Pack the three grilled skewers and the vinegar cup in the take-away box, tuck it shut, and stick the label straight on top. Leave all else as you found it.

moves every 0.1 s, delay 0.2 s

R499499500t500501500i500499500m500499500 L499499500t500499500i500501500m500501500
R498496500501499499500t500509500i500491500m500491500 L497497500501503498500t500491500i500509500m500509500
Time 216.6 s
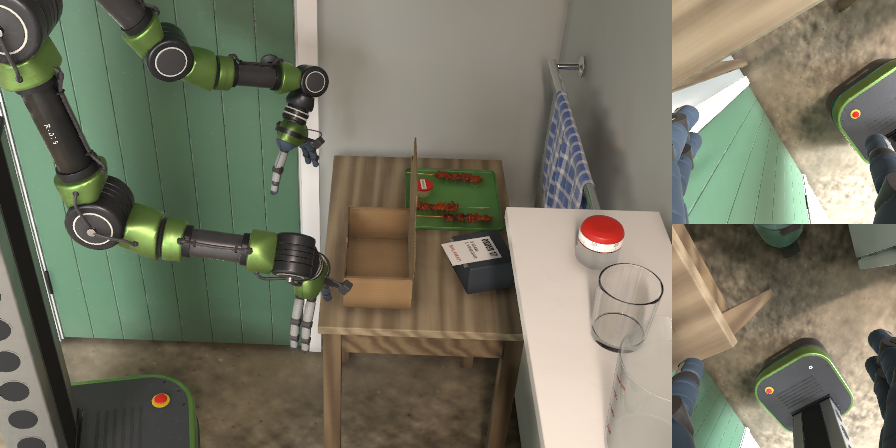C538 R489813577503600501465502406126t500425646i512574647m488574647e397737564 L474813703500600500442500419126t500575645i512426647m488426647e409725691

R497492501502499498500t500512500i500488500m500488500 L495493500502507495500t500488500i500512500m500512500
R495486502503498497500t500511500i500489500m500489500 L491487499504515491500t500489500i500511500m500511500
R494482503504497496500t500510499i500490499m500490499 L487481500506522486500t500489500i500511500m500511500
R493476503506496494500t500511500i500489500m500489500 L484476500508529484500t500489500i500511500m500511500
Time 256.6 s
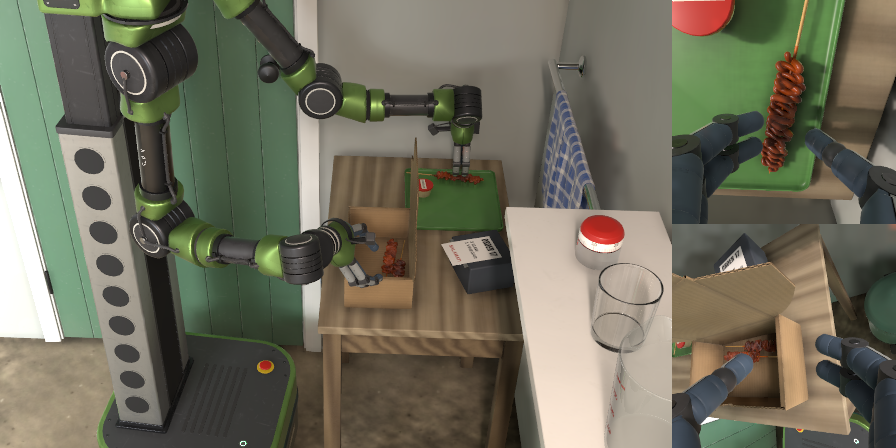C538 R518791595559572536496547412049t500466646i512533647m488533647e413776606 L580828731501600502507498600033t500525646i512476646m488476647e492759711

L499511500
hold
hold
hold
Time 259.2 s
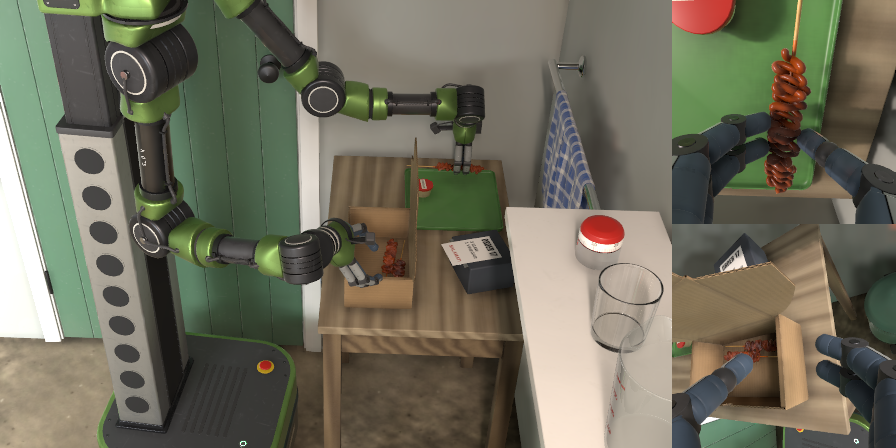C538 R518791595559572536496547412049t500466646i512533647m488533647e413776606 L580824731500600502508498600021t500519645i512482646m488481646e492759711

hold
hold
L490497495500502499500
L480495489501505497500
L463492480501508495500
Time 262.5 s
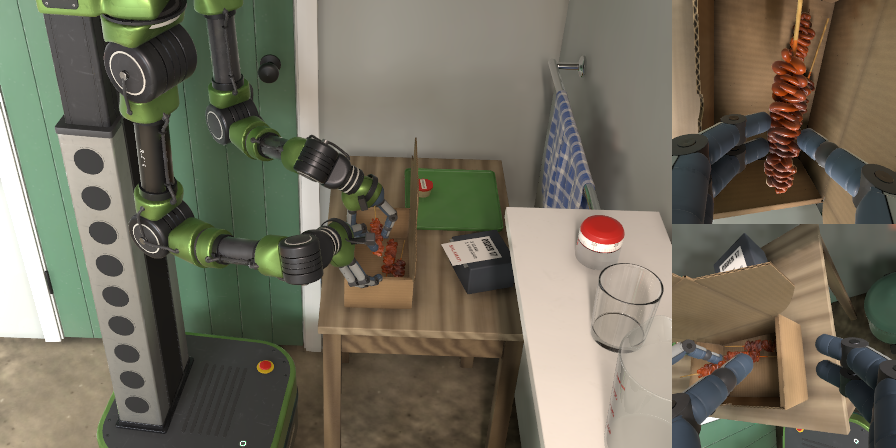C538 R518791595559572536496547412049t500466646i512533647m488533647e414776606 L522810638527596500596473500021t500519645i512482646m488481646e440776706

L503539500
L504529501
L504522501
L504513501
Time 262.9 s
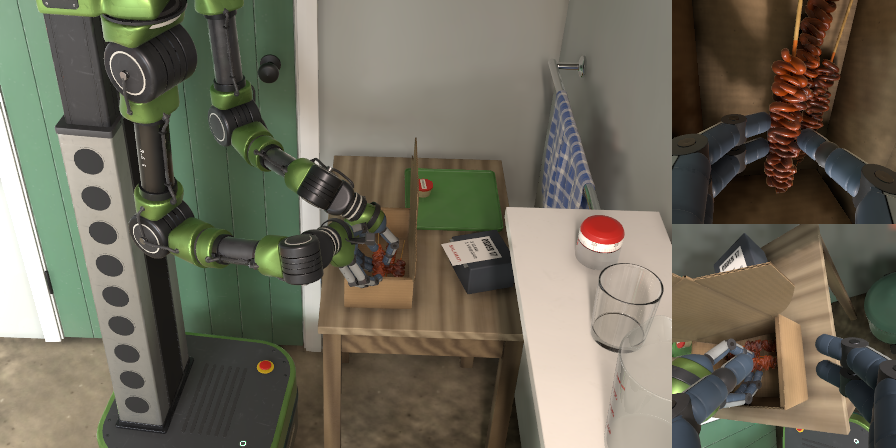C538 R518791595559572536496547412049t500466646i512533647m488533647e413776606 L523825634526597499597474497021t500519645i512482646m488481646e441776705

hold
L500502501
hold
hold
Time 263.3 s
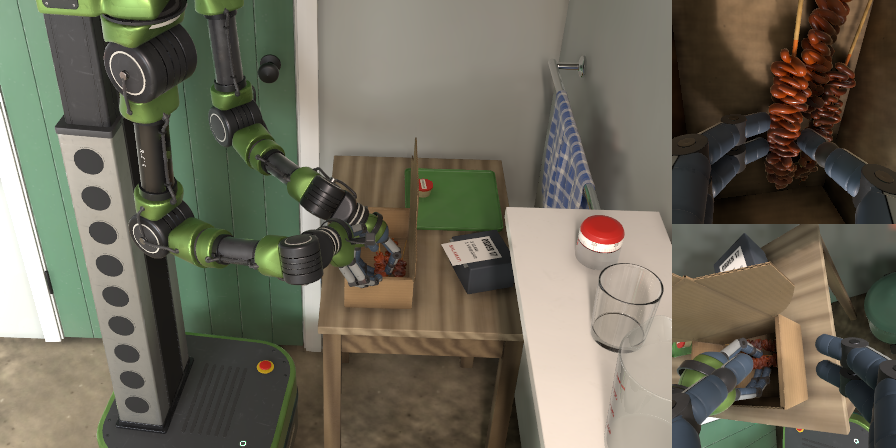C538 R518791595559572536496547412049t500466646i512533647m488533647e413776606 L524830634526597499597474497021t500519645i512482646m488481646e441776704

Lt500498500i500502500m500502500
Lt500499500i500501500m500501500
Lt500502500i500498500m500499500
Lt500503500i500497500m500497500
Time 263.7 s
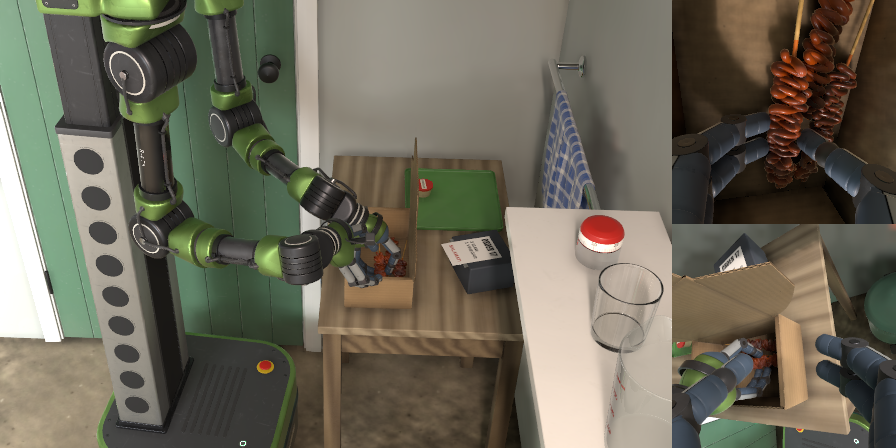C538 R518791595559572536496547412049t500466646i512533647m488533647e414776605 L524831634526597499597474497021t500519645i512481646m488481647e441776704

Lt500504500i500496500m500496500
hold
hold
hold
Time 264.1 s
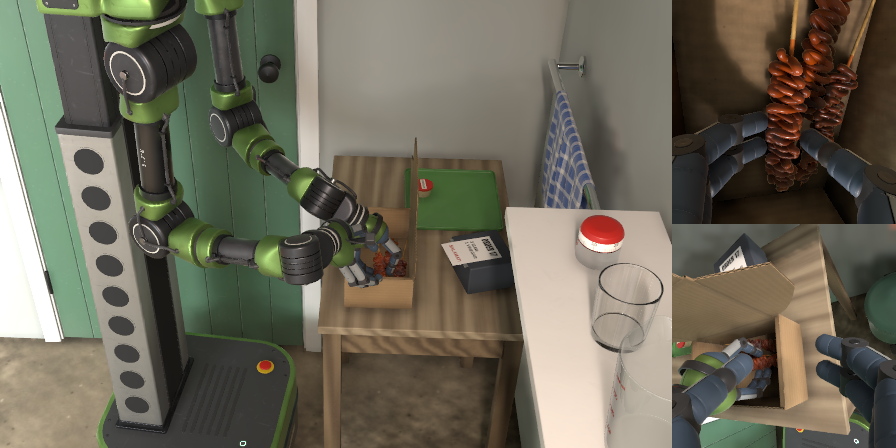C538 R518791595559572536496547412049t500466646i512533647m488533647e414776605 L524831634526597499597474497028t500523645i512478647m488478647e441776704

L500494500t500501500i500499500
L501484500m500499500
L501471504t500501500i500499500
L502458512500500499500t500501500
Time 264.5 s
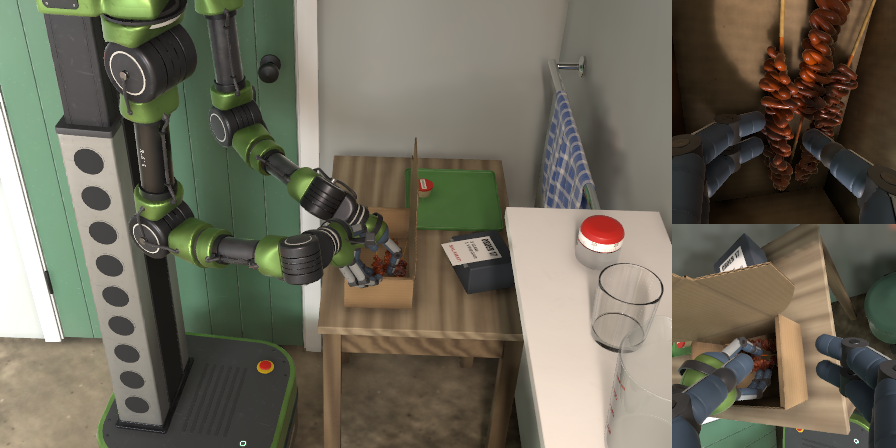C538 R518791595559572536496547412049t500466646i512533647m488533647e414776606 L524830634526597499597474497031t500524645i512477647m488477647e441776704

L501454526500499498500
L500457543500499496500
L500463556500497496500
L499469565499493496500
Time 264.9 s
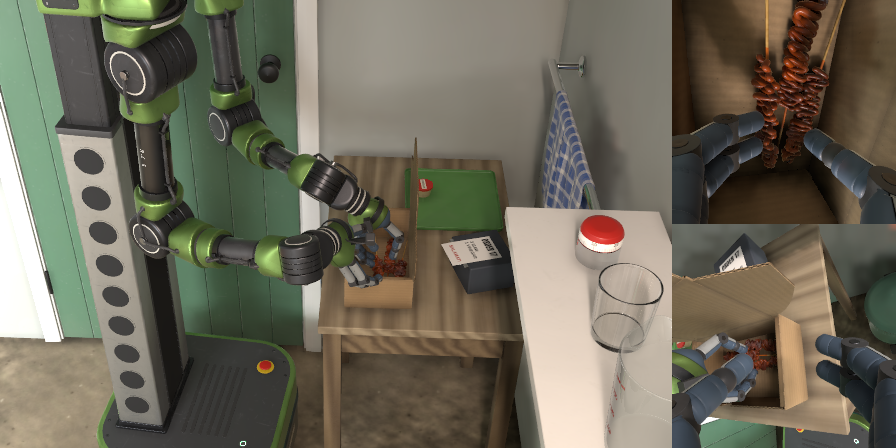C538 R518791595559572536496547412049t500466646i512533647m488533647e414776606 L525819637527596499596473497032t500525645i512476647m488476647e440776706

L500477564497488498500
L501486558495483500500
L502493551494480502500
L503496547493478503500
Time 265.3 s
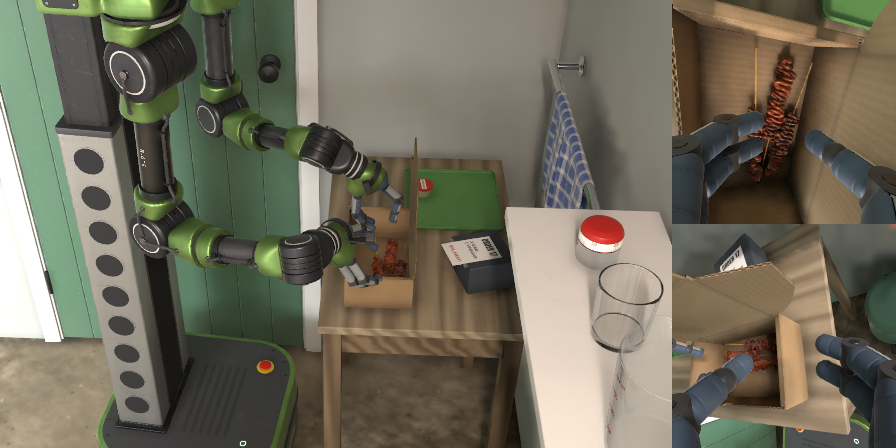C538 R518791595559572536496547412049t500466646i512533647m488533647e414776606 L526808658530595499595470506032t500525645i512476647m488476647e430776717

L503498545492477504500
L503498544492476503500
L502499544493476503500
L502499544493476502500
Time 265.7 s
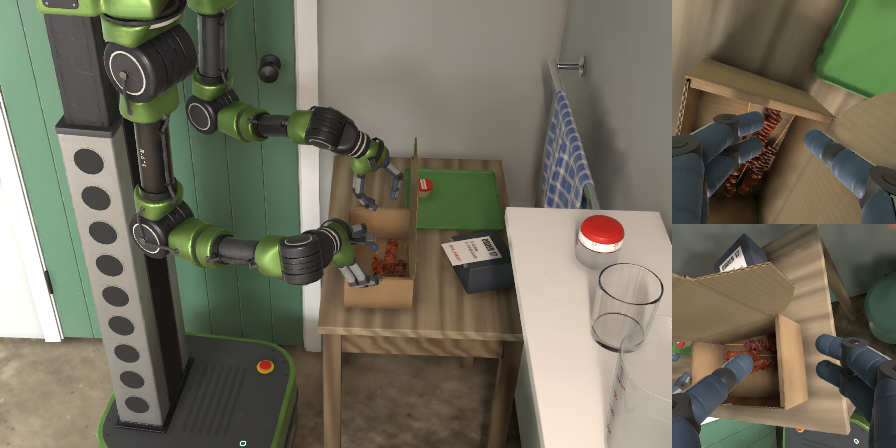C538 R518791595559572536496547412049t500466646i512533647m488533647e414776605 L527807672528596498592474528032t500525645i512476647m488476647e427776718

L502499544493476502500
L502499544493476502500
L503499543493476501500
L504499542493476501500
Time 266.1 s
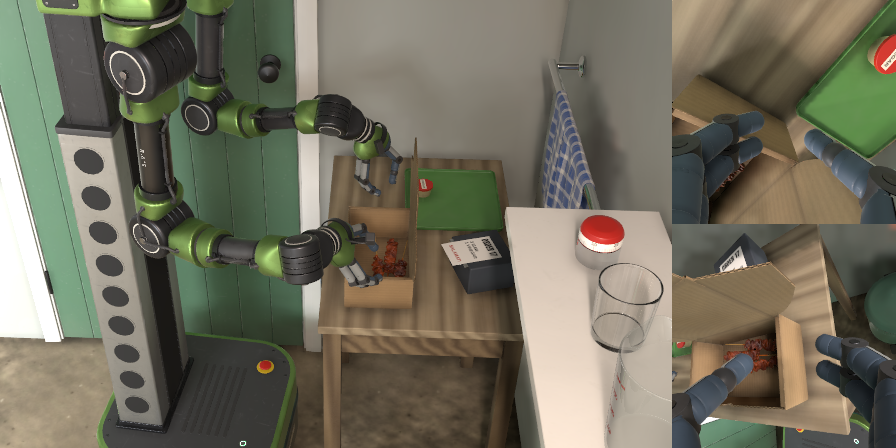C538 R518791595559572536496547412049t500466646i512533647m488533647e414776605 L528807688525597496580481557032t500525645i512476647m488476647e424775716

L507501539494475500500
L512504536494475500500
L518507531494475500500
L524510527494476500500
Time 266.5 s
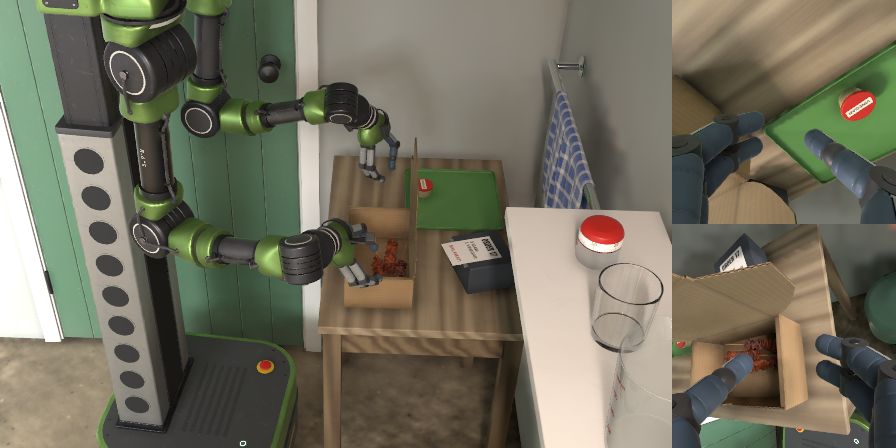C538 R518791595559572536496547412049t500466646i512533647m488533647e414776605 L530807701525597495562488578032t500525645i512476647m488476647e425776714

L529512523495476499500
L532514520495476499500
L533514519495475499500
L533514518495476499500
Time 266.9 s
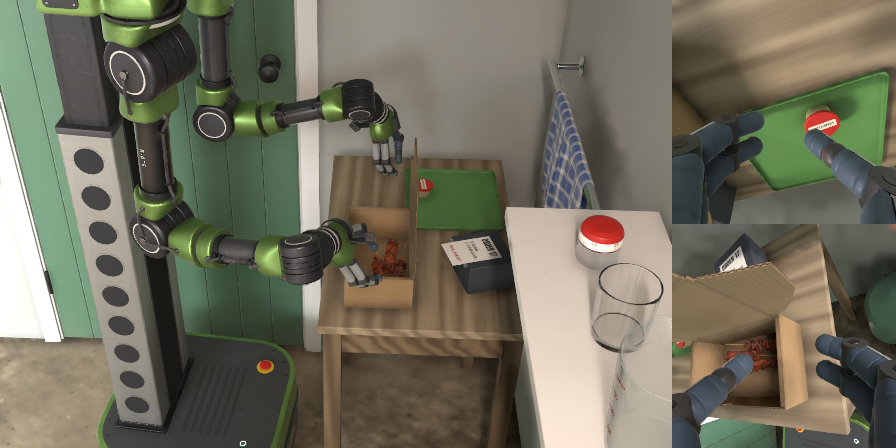C538 R518791595559572536496547412049t500466646i512533647m488533647e414776605 L538810710527596495538494592032t500525645i512476647m488476647e435776711

L530513516496478499500
L525510513497482499500
L517507509498487499500
L509503505
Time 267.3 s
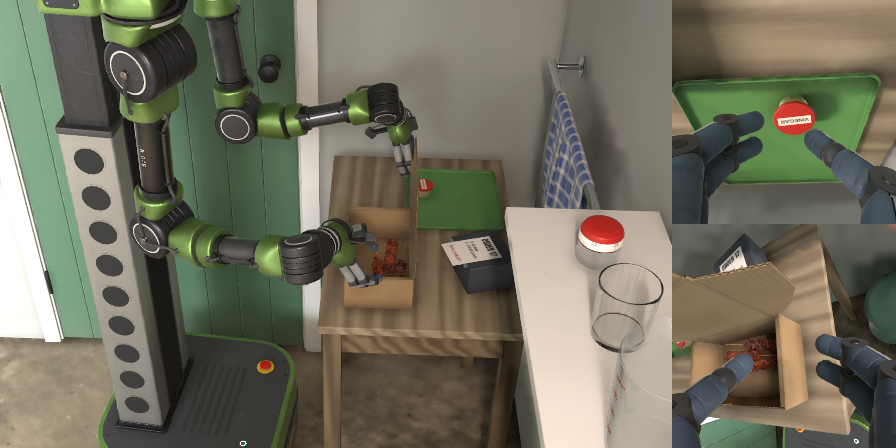C538 R518791595559572536496547412049t500466646i512533647m488533647e413776606 L549815715529596497513499599032t500525645i512476647m488476647e447776709

hold
hold
hold
L500505500t500505500i500496500m500496500
